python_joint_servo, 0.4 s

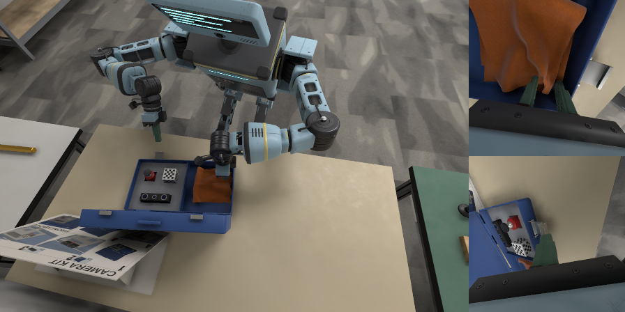R joints 123 56 -79 132 -111 81 -32, 497 -191 80, 48 16 -86, -82 -27 -51, 0. L joints 133 29 -98 99 97 -85 -3, 522 111 25, -1 0 -100, -95 -31 1, 32. Torso joints 283. Base. Camera 852 303 823, -45 -20 -87, -36 93 -3
right.servo_j([2.146, 0.982, -1.387, 2.306, -1.930, 1.411, -0.556])
right.gripper.move(0.000)
left.servo_j([2.319, 0.506, -1.711, 1.730, 1.691, -1.482, -0.049])
left.gripper.move(0.032)
torso.move(0.283)
base.move(0.000, 0.000, 0.000)

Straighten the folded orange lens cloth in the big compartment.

left.servo_j([2.348, 0.505, -1.683, 1.720, 1.722, -1.520, -0.057])
